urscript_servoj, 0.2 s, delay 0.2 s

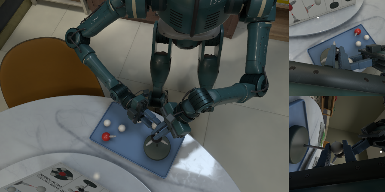R joints 28 57 -60 109 -142 -15 -101, 480 -109 119, 61 79 3, -36 25 90, 30. L joints 54 5 -46 90 -131 77 -4, 534 -100 175, 35 -62 -70, -88 -48 -1, 9. Torso joints 334. Base. Camera 787 -62 967, -45 -11 -89, -12 99 -6
servoj([0.4968, 0.9868, -1.0537, 1.9058, -2.4820, -0.2628, -1.7688]) # right
rq_move(186) # right
servoj([0.9347, 0.0877, -0.8004, 1.5744, -2.2903, 1.3362, -0.0648]) # left
rq_move(234) # left
set_torso([0.334])
set_base([0.000, 0.000, 0.0000])

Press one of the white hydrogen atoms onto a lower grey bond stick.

servoj([0.5265, 0.9748, -1.0669, 1.8894, -2.4845, -0.2535, -1.7527]) # right
rq_move(255) # right
servoj([0.9293, 0.0907, -0.8041, 1.5847, -2.2952, 1.3368, -0.0608]) # left
rq_move(255) # left
set_base([0.000, 0.000, 0.0001])
